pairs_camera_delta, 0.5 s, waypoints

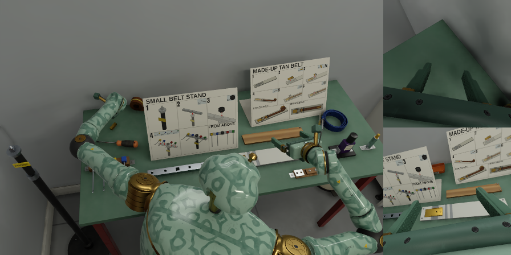R 365 38 1119, -27 -34 90, 96 -20 21, 110. L -434 -65 1495, -47 22 85, 62 -61 50, 62. Base. Camera 1188, 3 -62 -79

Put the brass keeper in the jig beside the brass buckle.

R: position x=+0 y=+0 z=+0 | L: position x=+49 y=+33 z=-30 | base forward=+0 left=+0 turn_left=+0.0
